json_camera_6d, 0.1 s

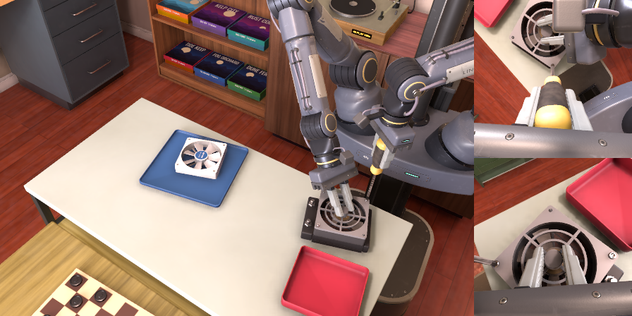R 271 128 1106, 32 93 16, -87 36 -35, 24. L 338 -1 1031, 1 69 72, -27 -69 67, 31. Base. Camera 963, 0 -70 -72
{"right": {"position": [0.271, 0.128, 1.106], "rotation": [0.382, 0.026, -0.924, -0.866, 0.358, -0.348], "gripper": 0.024}, "left": {"position": [0.338, -0.001, 1.031], "rotation": [-0.963, 0.198, -0.181, -0.268, -0.693, 0.669], "gripper": 0.031}, "base": [0.000, 0.000, 0.000]}

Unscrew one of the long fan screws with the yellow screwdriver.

{"right": {"position": [0.271, 0.129, 1.107], "rotation": [0.384, 0.028, -0.923, -0.866, 0.358, -0.350], "gripper": 0.010}, "left": {"position": [0.337, 0.002, 1.032], "rotation": [-0.713, 0.509, -0.483, -0.702, -0.513, 0.494], "gripper": 0.016}, "base": [0.000, 0.000, 0.000]}
